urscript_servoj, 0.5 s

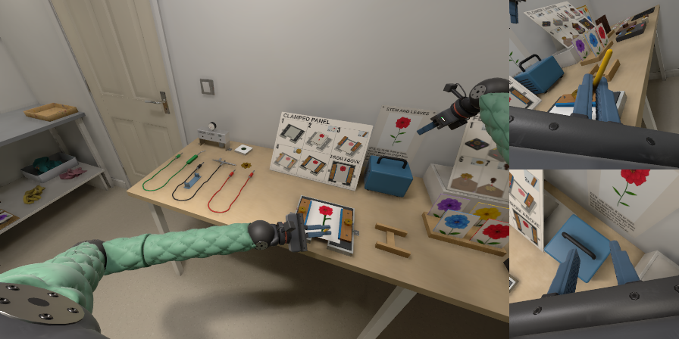R joints 69 25 -38 64 61 -80 149, 1097 -229 308, 47 38 -80, 77 -62 16, 40. L joints 24 48 -53 124 50 -5 138, 635 22 112, 50 -87 0, -67 -39 -63, 6. Torso joints 704. Base. Head 25 35. Camera 143 38 660, 74 35 -58, 42 -91 0
servoj([1.2114, 0.4322, -0.6703, 1.1209, 1.0712, -1.3923, 2.5953]) # right
rq_move(162) # right
servoj([0.4276, 0.8300, -0.9324, 2.1650, 0.8739, -0.0957, 2.4086]) # left
rq_move(240) # left
set_torso([0.704])
set_base([0.000, 0.000, 0.0000])
set_head([0.4373, 0.6121])

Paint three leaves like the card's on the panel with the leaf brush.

servoj([1.2113, 0.4325, -0.6702, 1.1221, 1.0713, -1.3926, 2.5959]) # right
servoj([0.4347, 0.8302, -0.9142, 2.1823, 0.8861, -0.1262, 2.4234]) # left
rq_move(255) # left
set_base([0.000, 0.000, -0.0005])
